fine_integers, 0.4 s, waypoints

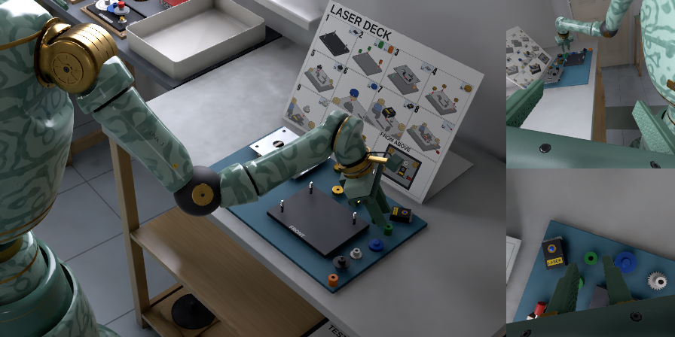R 234 -773 56, 1 -46 -89, -100 -3 0, 29. L 392 42 256, -40 -89 -22, -80 45 -39, 110. Base. Camera -965 -903 1195, 72 24 -65, 32 -95 0
23432,-77295,5611,19807,-19335,4886,2940,39156,4242,25608,7010,-18020,10935,11000,0,0,0

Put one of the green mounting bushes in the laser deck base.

23410,-78753,2855,19807,-19329,4911,2940,39153,4227,25609,7007,-18024,10938,11000,-12,-24,-3
